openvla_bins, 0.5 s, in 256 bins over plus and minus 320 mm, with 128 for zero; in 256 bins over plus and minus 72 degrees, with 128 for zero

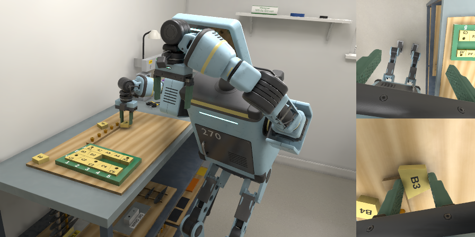R -283 16 1602, -6 93 37, 94 17 -29, 42. L -20 -58 921, -6 93 36, -80 -26 54, 110. Base. Camera 1513, 6 -93 -37

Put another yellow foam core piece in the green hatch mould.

127 122 105 128 111 121 96 128 128 128 128 128 128 255 128 128 128
